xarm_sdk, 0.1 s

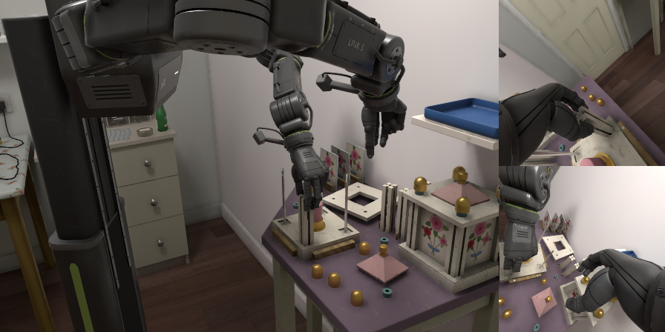R 516 -122 280, 0 0 -100, 43 90 0, 49, tips 12 8 104, 20 70 105, 5 70 105, -8 33 55, -18 32 50. L 394 -41 128, -1 0 -100, -42 91 0, 22, tips 12 -21 104, 20 -56 105, 5 -56 105, -9 -36 47, -18 -35 43. Base. Camera 352 -877 555, -8 92 -37, 100 6 -6
right.set_servo_cartesian([516.1, -122.4, 280.1, -179.9, -0.1, 154.7])
right.set_gripper_position(516)
right.move_thumb(12.5, 8.4, 104.4)
right.move_index(20.2, 70.0, 105.2)
right.move_middle(5.1, 69.8, 105.1)
right.move_ring(-8.4, 33.2, 54.9)
right.move_little(-17.9, 32.3, 49.6)
left.set_servo_cartesian([394.2, -40.9, 128.2, 179.8, -0.5, -155.1])
left.set_gripper_position(237)
left.move_thumb(12.2, -21.3, 104.4)
left.move_index(19.5, -56.5, 105.5)
left.move_middle(5.0, -56.2, 104.9)
left.move_ring(-8.9, -36.0, 46.7)
left.move_little(-18.3, -34.7, 42.9)
base.move(0.0, 0.0, 0.0)

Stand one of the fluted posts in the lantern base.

right.set_servo_cartesian([516.1, -122.5, 280.2, -179.9, -0.1, 154.7])
right.move_thumb(12.5, 8.3, 104.4)
right.move_index(20.2, 69.5, 105.2)
right.move_middle(5.1, 70.0, 105.1)
right.move_ring(-8.4, 33.2, 54.7)
right.move_little(-17.9, 32.4, 49.3)
left.set_servo_cartesian([394.0, -40.9, 128.4, 179.8, -0.5, -155.2])
left.set_gripper_position(296)
left.move_thumb(12.2, -17.8, 104.4)
left.move_index(19.5, -60.4, 105.5)
left.move_middle(5.0, -60.2, 105.0)
left.move_ring(-9.0, -35.6, 48.0)
left.move_little(-17.8, -34.3, 43.2)
base.move(0.1, 0.1, 0.0)
